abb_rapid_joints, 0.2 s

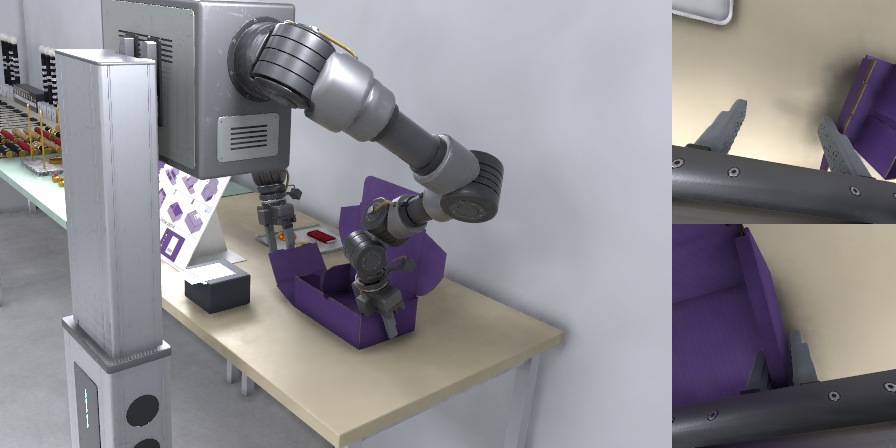R joints 59 22 -116 100 -49 -57 -17, 420 -168 26, 39 -4 -92, -8 -100 2, 15. L joints 72 40 -121 99 -35 -14 -42, 438 247 68, 6 -25 -97, -7 -97 25, 78. Torso joints 917. Base. Camera -568 -1089 716, 63 71 -32, 76 -65 6
T_ROB_R: MoveAbsJ [59.0,22.4,-116.1,100.2,-49.2,-56.9,-16.6], vmax, fine, tool0;
T_ROB_R: g_MoveTo 14.6;
T_ROB_L: MoveAbsJ [72.1,40.4,-121.3,99.5,-34.7,-14.0,-42.1], vmax, fine, tool0;
T_ROB_L: g_MoveTo 77.7;
Set_torso [917.4];
Set_base [0.0,0.0,0.0];

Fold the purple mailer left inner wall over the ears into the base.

T_ROB_R: MoveAbsJ [58.4,22.3,-117.9,99.9,-45.5,-59.6,-18.6], vmax, fine, tool0;
T_ROB_L: MoveAbsJ [71.5,42.0,-119.5,104.3,-30.5,-17.6,-43.7], vmax, fine, tool0;
T_ROB_L: g_MoveTo 82.3;
